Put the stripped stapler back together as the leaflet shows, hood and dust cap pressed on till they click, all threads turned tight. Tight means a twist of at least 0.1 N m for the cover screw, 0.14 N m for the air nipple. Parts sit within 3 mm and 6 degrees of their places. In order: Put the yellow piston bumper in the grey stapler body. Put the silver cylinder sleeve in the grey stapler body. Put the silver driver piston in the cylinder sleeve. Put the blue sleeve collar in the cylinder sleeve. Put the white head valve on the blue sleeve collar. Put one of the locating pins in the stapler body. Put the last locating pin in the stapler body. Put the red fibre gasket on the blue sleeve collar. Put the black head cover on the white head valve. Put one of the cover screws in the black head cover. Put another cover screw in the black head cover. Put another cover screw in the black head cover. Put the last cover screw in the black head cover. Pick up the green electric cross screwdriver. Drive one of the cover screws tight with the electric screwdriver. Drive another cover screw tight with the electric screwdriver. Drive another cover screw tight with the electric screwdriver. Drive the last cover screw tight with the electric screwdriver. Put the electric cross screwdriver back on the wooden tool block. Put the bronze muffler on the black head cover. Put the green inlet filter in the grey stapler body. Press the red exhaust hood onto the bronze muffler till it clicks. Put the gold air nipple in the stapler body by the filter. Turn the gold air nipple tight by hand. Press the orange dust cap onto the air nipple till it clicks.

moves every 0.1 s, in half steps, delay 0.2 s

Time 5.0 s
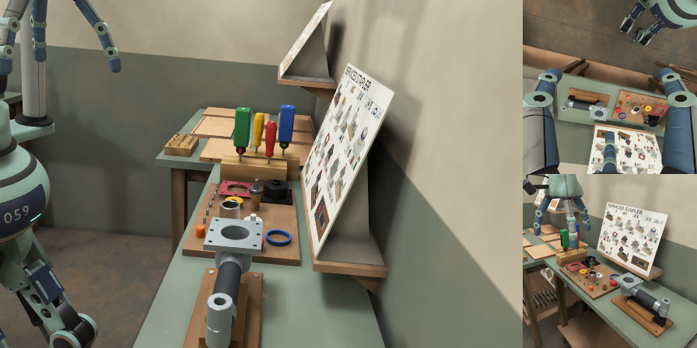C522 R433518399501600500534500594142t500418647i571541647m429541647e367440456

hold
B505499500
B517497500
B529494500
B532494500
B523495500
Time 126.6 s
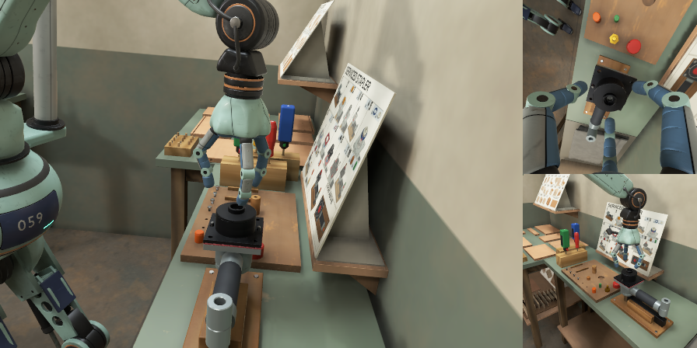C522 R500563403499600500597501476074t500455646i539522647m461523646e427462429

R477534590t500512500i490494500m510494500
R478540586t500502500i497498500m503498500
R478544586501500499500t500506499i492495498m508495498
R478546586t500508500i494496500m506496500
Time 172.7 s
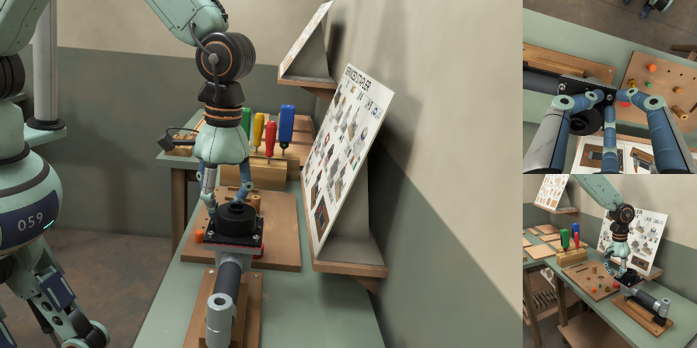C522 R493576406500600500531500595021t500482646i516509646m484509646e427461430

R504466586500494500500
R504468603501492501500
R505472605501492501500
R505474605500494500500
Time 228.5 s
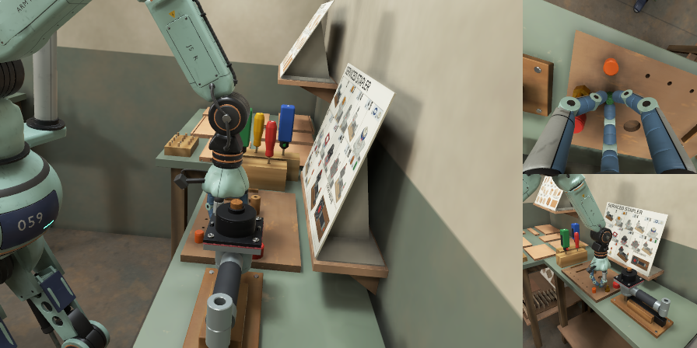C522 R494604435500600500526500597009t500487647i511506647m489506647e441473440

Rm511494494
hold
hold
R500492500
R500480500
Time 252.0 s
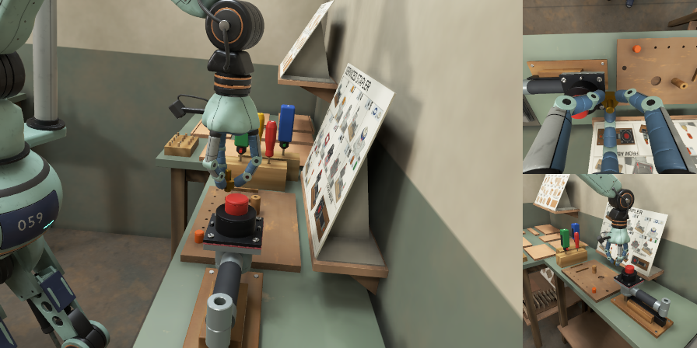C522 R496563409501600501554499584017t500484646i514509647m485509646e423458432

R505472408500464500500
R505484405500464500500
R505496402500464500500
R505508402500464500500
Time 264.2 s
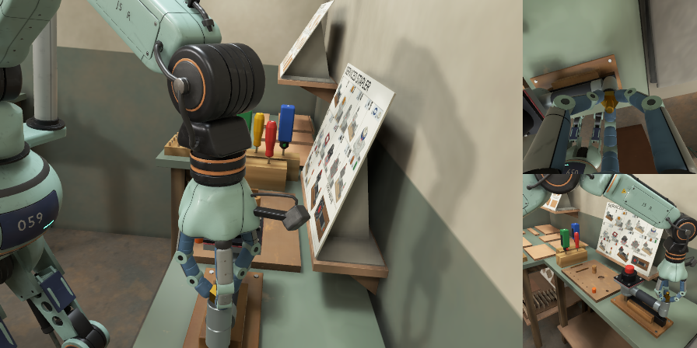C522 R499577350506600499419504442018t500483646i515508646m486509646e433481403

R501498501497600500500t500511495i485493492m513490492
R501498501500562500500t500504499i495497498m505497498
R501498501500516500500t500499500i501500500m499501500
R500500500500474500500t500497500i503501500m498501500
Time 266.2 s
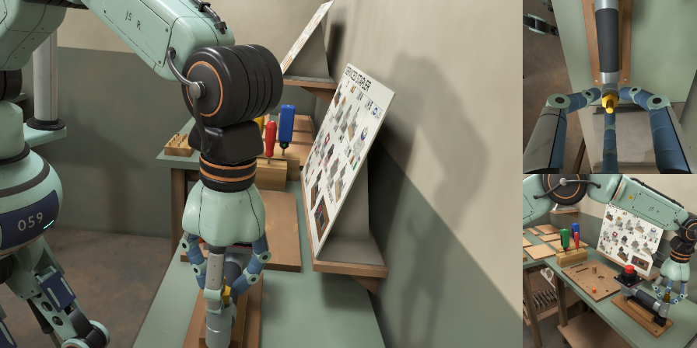C522 R499576350499600506586504449032t500476646i521512647m479512647e435488400

R500500500500394500500
R501500501500392500500
R501500501500390500500
R501500501500394500500
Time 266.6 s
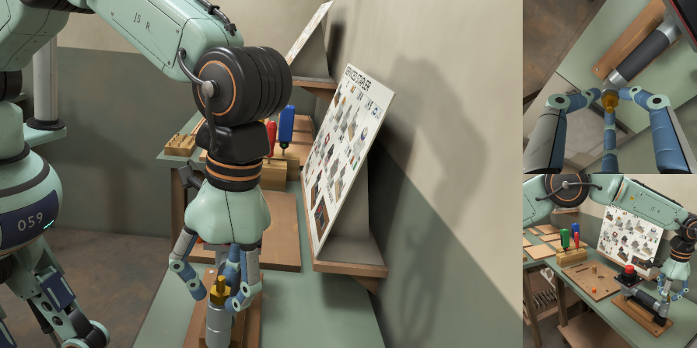C522 R499576350495600504596503529032t500476646i521512647m479512647e436489400

R500500500500392500500
R500500500500392500500
R499500501500392500500
R499500501500392500500
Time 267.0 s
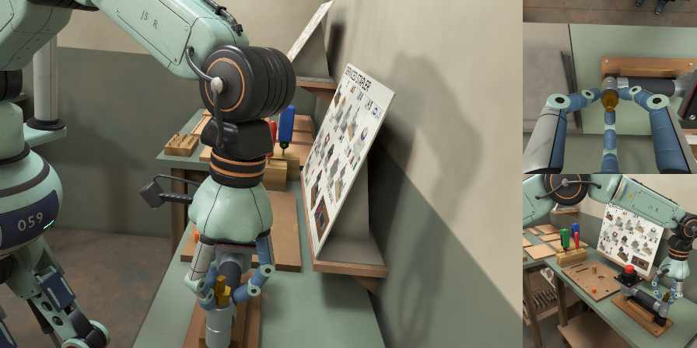C522 R499577350494600499543504590032t500476646i521512647m479512647e437488402

R500500500500400500500t500504500i495498500m505497500
R500500500500436500500
R500500500500478500500t500504500i495497500m505497500
Rt500504501i495497500m505497500
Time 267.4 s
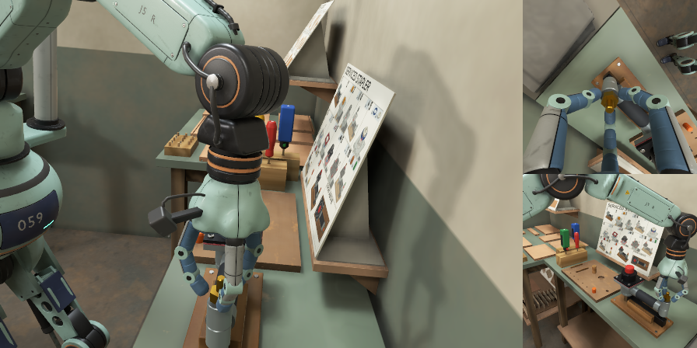C522 R499577350496600495470504595027t500478646i519511647m481511647e436485404

Rt500504500i495497499m501499499
Rt500501500i498499499m502499499
R500500500t500506497i491495495m509495495
R500500500500504500500t500511495i486492492m516491492
R500500500500528500500t500511495i485492492
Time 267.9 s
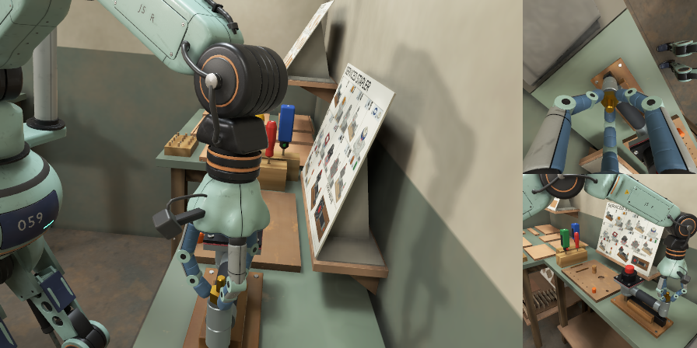C522 R499576350497600494465504594021t500482647i515509647m484510647e436484404

R500500500500558500500
R500498500500584500500i485492492m514491492
R500498500500600500500t500511494i484492491m515491491
R500498500500606500500t500513493i482491490m517490490
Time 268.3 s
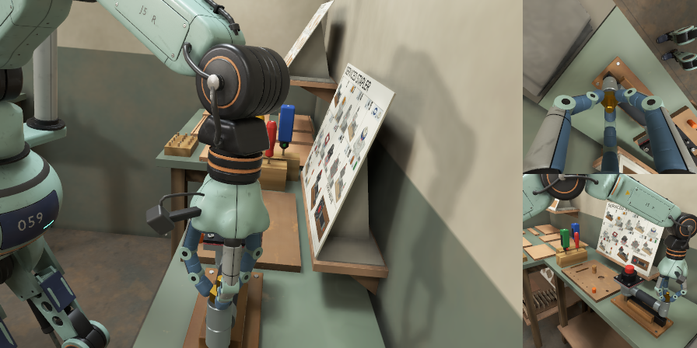C522 R499577350496600496487504599018t500482647i515508647m485509647e436485404

R499498499499610501500t500515493i481490489m519489489
R499498499499608501500
R500498500500606500500t500514493
R500498500500608500500
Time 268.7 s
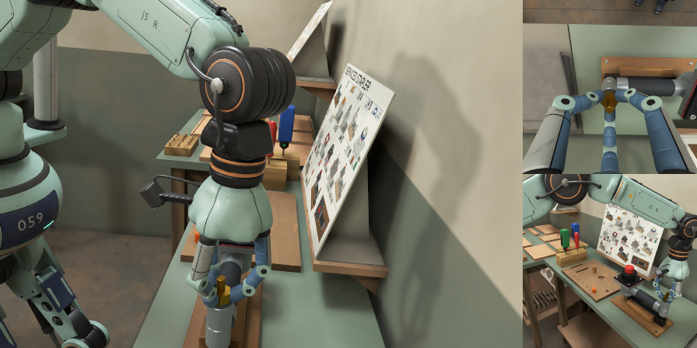C522 R499577350494600500562504578018t500483646i514508647m485509646e437488402

R500498500500610500500
R499498501500608500500
R499498501500610500500
R499498501499608501500
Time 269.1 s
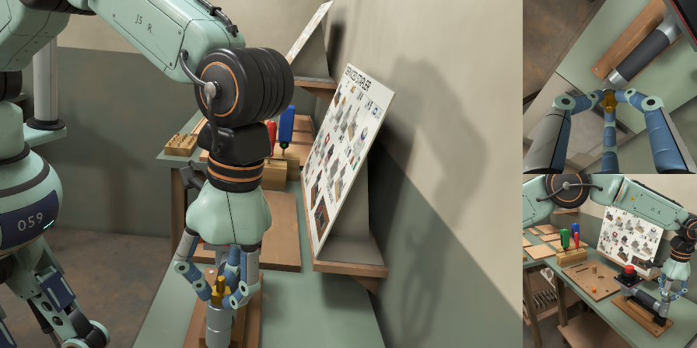C522 R499577350496600505600504508018t500483646i514508647m485509646e437489400

R499498501499608501500
R499500501500608500500
R499500501500610500500
R499498501500608500500
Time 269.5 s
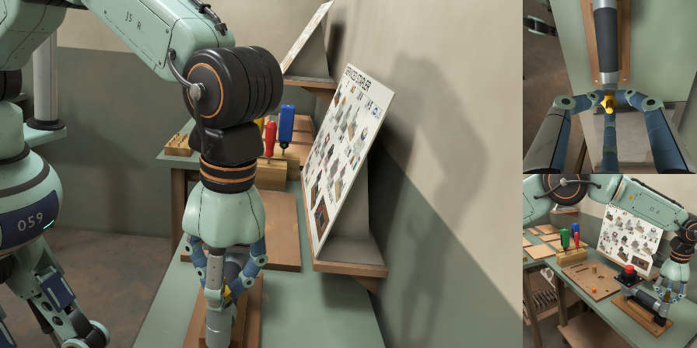C522 R499577350500600506573504432018t500483646i514508646m485509647e435487400

R499498501500608500500
R500500503499608501500
R500498503499610501500
R500498503500606500500
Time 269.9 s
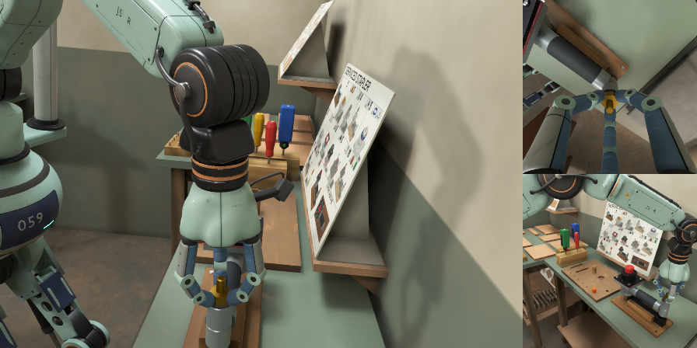C522 R499577350505600504499504400018t500483646i514508647m485509647e433484401

R500500503499606499500
R500500503497606500500
R500498503499608501500
R501498501500608500500
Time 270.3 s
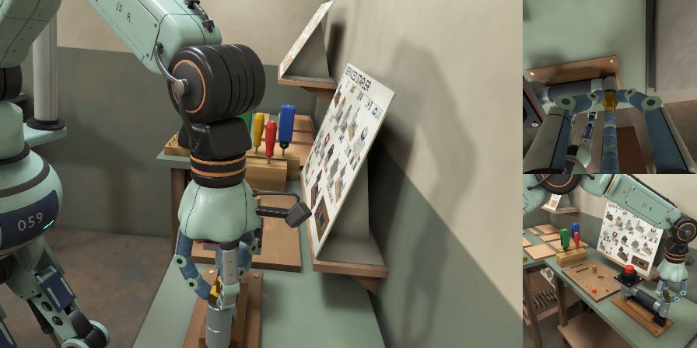C522 R499577350506600499426504433018t500483646i514509647m485509647e433481403

R501500501500602500500t500511495i485492492m514491492
R501498501500560500500t500504499i495497498m505497498
R500498500500514500500t500499500i501501500m499501500
R500500500500474500500t500497500i502502500m497501500
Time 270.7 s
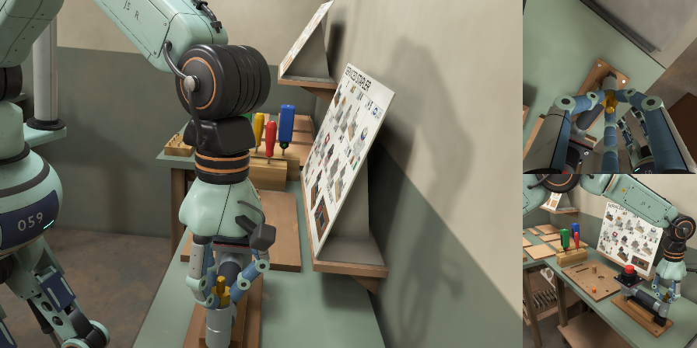C522 R499577350503600495400504508018t500483646i515508647m486509647e433481404

R500500500500444500500t500495499i504502499m496502499
R500500500500418500500t500494500i505503500m495503500
R500500500500400500500t500497500i504502500m496502500
R499500499501394499500
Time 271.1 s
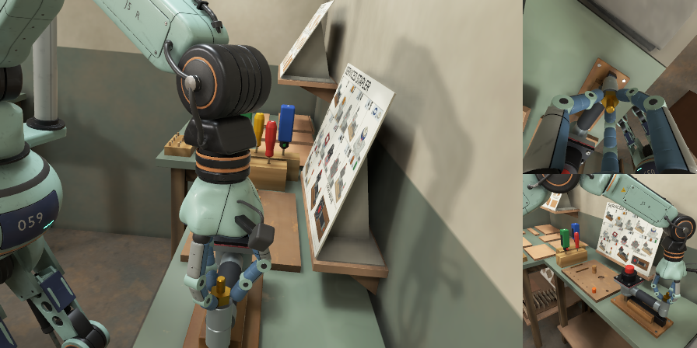C522 R499577350504600495400504495024t500480646i517510647m483510647e433481404

R499500499501392499500
R499500499500392500500
R500500500500392500500
R501500499503392500500
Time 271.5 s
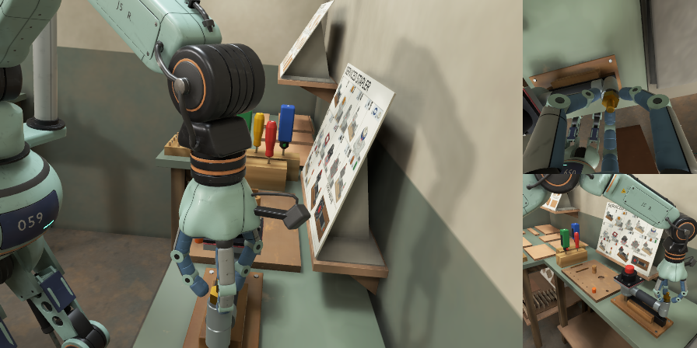C522 R499577350507600499434504425032t500476646i521512647m479512647e433481403

R501502499503390500500
R500502500500392500500
R500500500500392500500
R500500500500394500500
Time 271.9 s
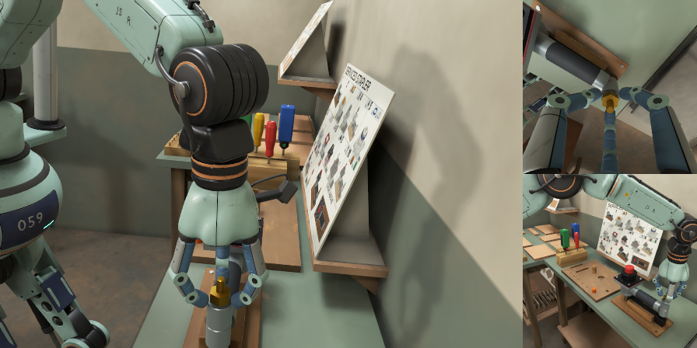C522 R499577350505600505510504401032t500476646i521512647m479512647e434484401

R501500499501392499500
R503498500501390499500
R501500501501390501500
R500500500500392500500
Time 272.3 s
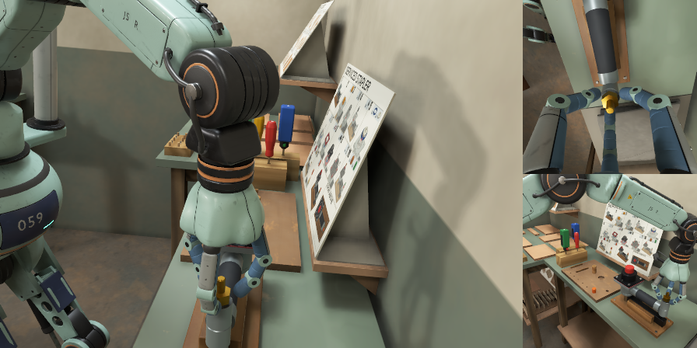C522 R499577350500600506580503440032t500476646i521512647m479512647e435487400

R500502500500392500500
R500500500500392500500
R501500501500392500500
R501500501500392500500
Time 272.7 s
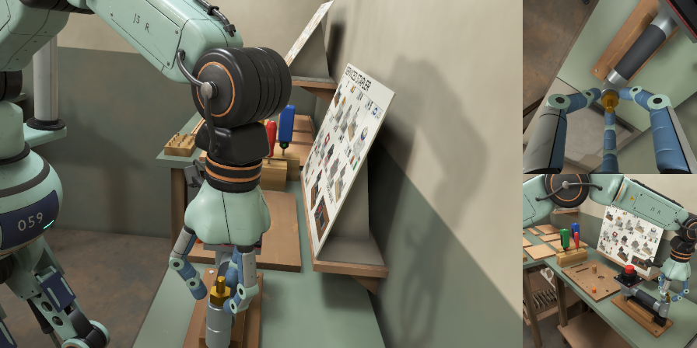C522 R499577350496600504598504519032t500476646i521512647m479512647e437489400

R500500500500392500500
R499500501500392500500
R499500501500394500500
R499500501500392500500
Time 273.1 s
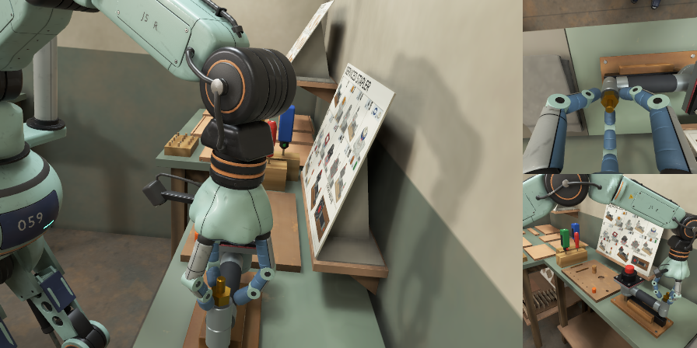C522 R499577350494600499552504586032t500476646i521512647m479512647e437488402

R500498500500398500500t500504500i495497500m504497500
R500500500500436500500
Rt500504500i495497500m504497500
R500500500500496500500t500504500i495497499m505498500
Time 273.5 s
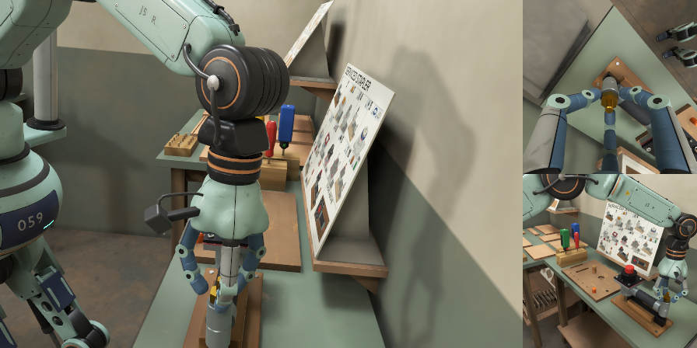C522 R499577350496600495475504597030t500477646i520512647m480512647e436485404

Rt500504500i495497500m505498500
Rt500501500i498499499m502499499
Rt500506497i491495495m508495495
R500500500500506500500t500511494i484491490m515491491
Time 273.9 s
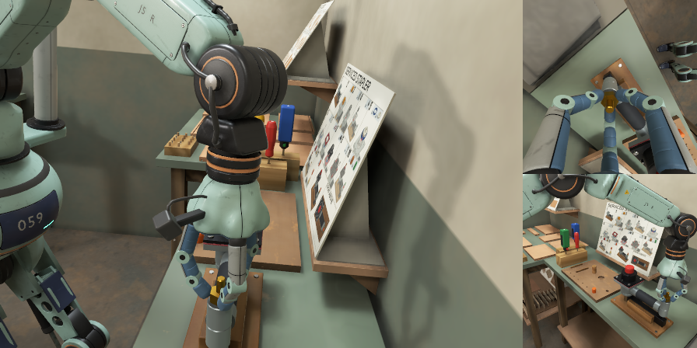C522 R499577350497600494465504593021t500481647i516509648m484509648e436484404

R500500500500530500500t500515492i481489488m519489488
R500498500500558500500t500514493m518489489
R500498500500584500500
R501498499500600500500
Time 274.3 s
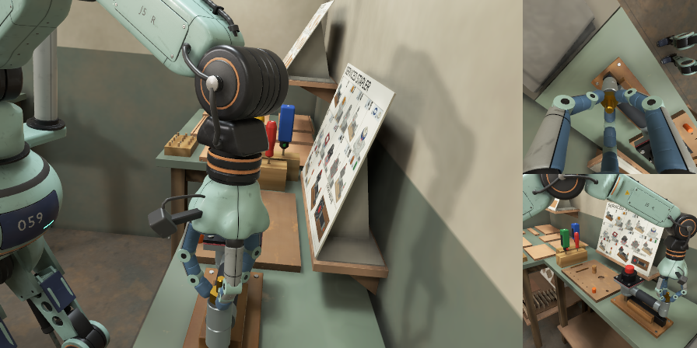C522 R499577350496600495480504598018t500483646i514508646m485509646e436485404

R500498500500606500500
R500498500500608500500
R500498500500610500500
R499498499499610501500
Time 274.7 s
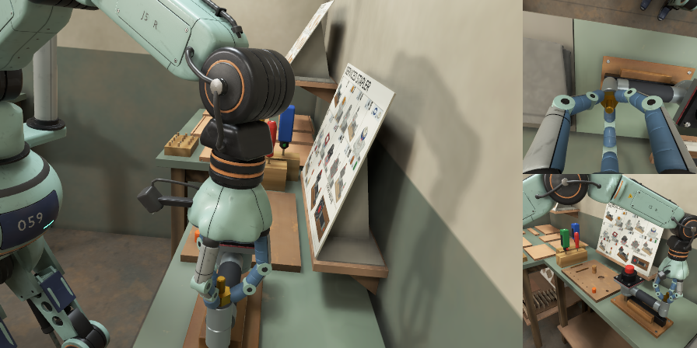C522 R499577350494600499552504585018t500483646i514508646m485508646e437488402

R499498499499610501500
R500498500500608500500
R500498500500610500500
R497498500500610500500
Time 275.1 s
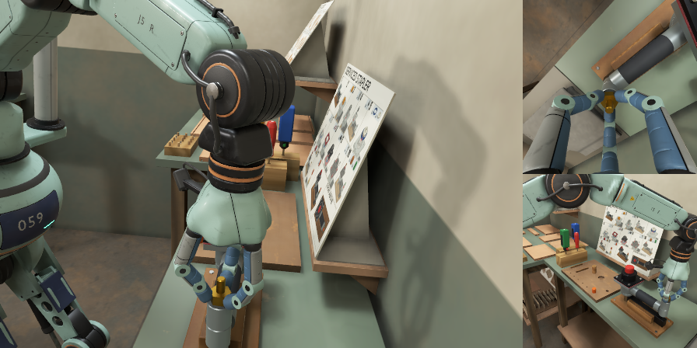C522 R499577350495600504598504519018t500483646i514508646m485508646e437489401

R499498501500606500500
R499498501500608500500
R499498501500610500500
R499498501499610501500
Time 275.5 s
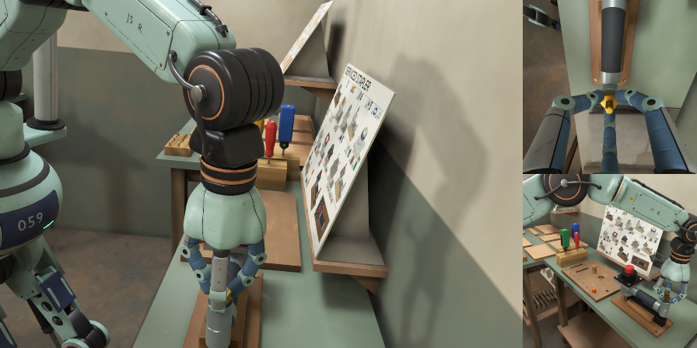C522 R499577350500600507580504440018t500483646i514508646m485508646e435488400

R499498501499608501500
R499498501500608500500
R499498501500606500500
R500498503499610501500
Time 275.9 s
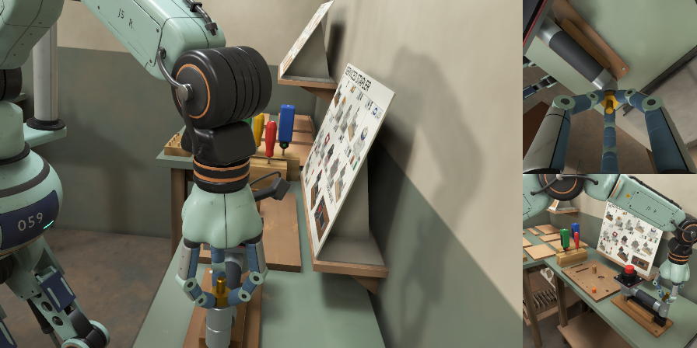C522 R499577350505600504510504401018t500483646i514508646m485509646e434485401

R500498503499608501500
R500498503499610499500
R500498503499610499500
R500498503499608501500
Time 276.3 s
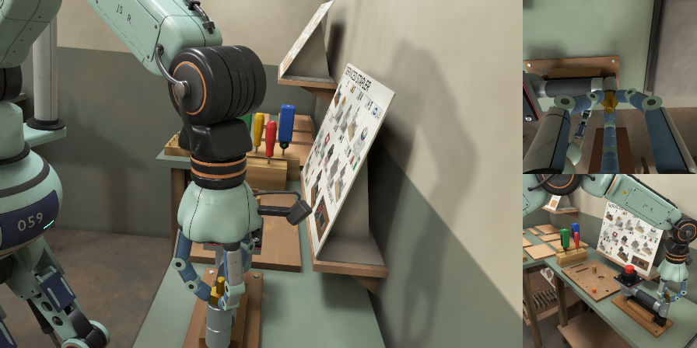C522 R499577350506600500433504426018t500483646i514508646m485509646e433482402

R500498503499608501500
R501498501500600500500t500510495i486492493m513492493
R501498501500562500500t500504499i495497498m505497498
R501498501500514500500t500499500i501500500m499500500
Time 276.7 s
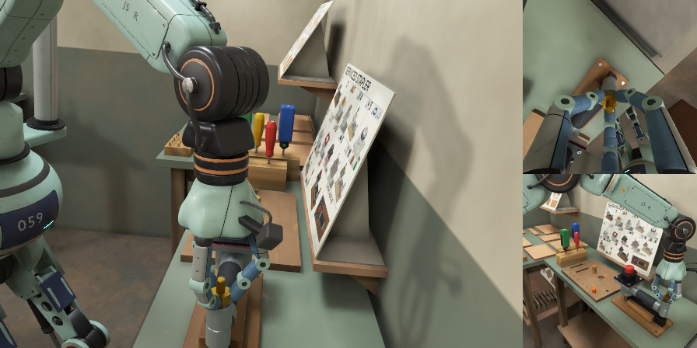C522 R499577350504600495400504499018t500483646i514508646m485509646e433481404

R500500500500474500500t500497500i502501500m497501500
R500500500500444500500t500495499i503502499m496502499
R500500500500416500500m497502500
R500500500500400500500t500499500
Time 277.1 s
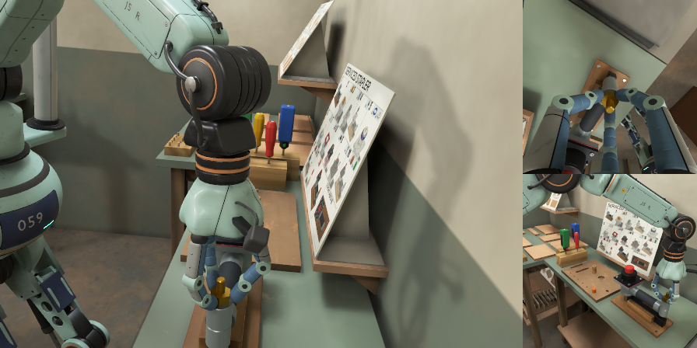C522 R499577350504600495400504501023t500480646i517509647m483509646e433481404

R500500500500394500500
R500500500501392499500
R499500499501392499500i501501500
R499500499500390500500t500499500i502501500
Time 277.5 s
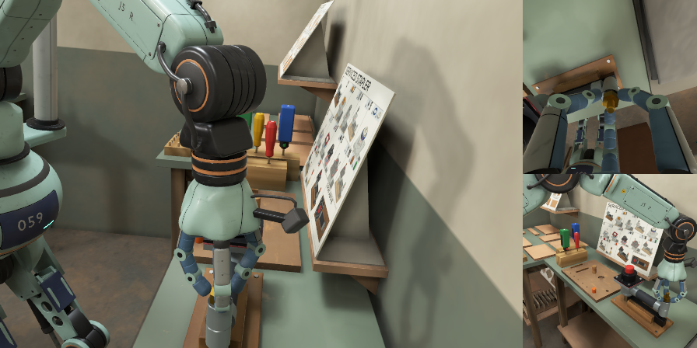C522 R499577351506600498426504432028t500478646i519511646m481511646e433481403

R500500500501392501500t500498500m499501500
R501502499501392501500
R501500499501394499500
R500500500501392499500t500499501i500500501
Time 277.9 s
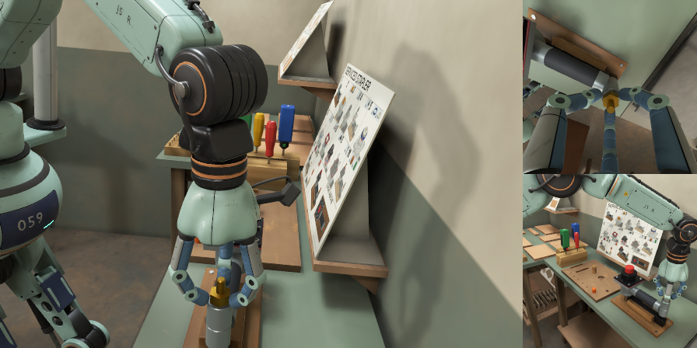C522 R499577351505600504500504400030t500477646i520512646m480512646e433483402

R500500500500392500500
R501500499500390500500
R501500499500392500500
R500502500501392501500
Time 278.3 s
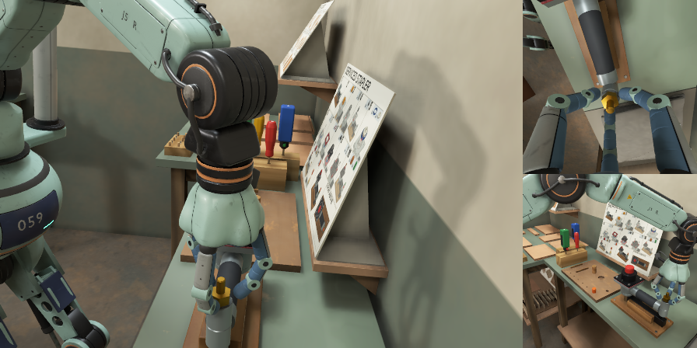C522 R499577350501600506574503433032t500476647i521512647m480512646e435487400

R501500501501390501500
R501500501500392500500
R500500500501392499500
R500500500500390500500
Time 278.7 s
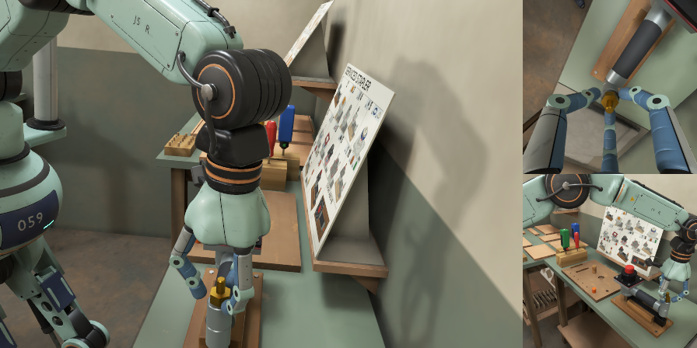C522 R499577350496600505600504508032t500476647i520512647m480512646e436489400

R501500501500394500500
R500500503500392500500
R499500501500390500500
R500498500500392500500
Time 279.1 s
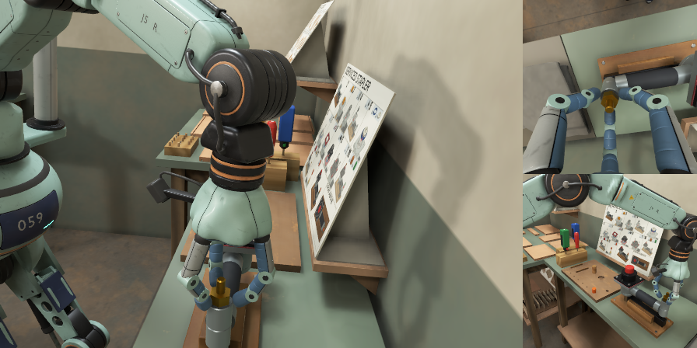C522 R499577350494600500561504579032t500476647i520512647m480512646e437489401

R500500500500392500500
R500500500500400500500t500506500i495497500m504498500
R499500501500436500500
R499500501500476500500t500506499i495497499m504498500
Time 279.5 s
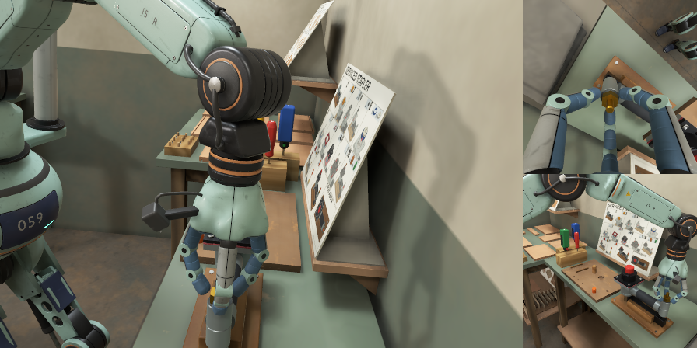C522 R499577350496600495484504599031t500476647i520512647m480512646e436486403

R500500500t500506499i495497499m504497500
Rt500501500i495497500m504497500
Rt500502499i497498499m503498499
Rt500508496i490494494m510494495
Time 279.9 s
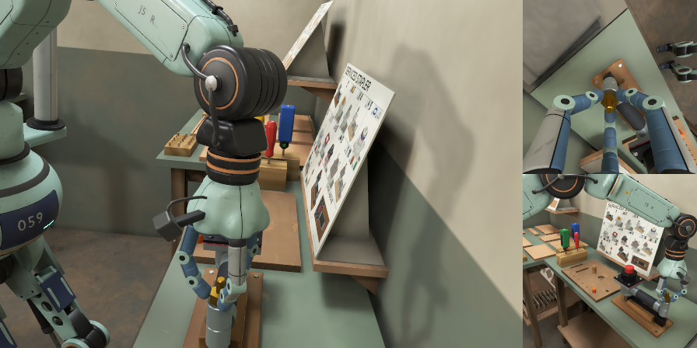C522 R499577350497600494465504593021t500482647i516509647m484510647e436484404

R500500500500506500500t500515493i483490489m516491490
R500500500500530500500t500516492i481489488m518489489
R501500499500558500500
R500498500500584500500i482490489
R500498500500600500500
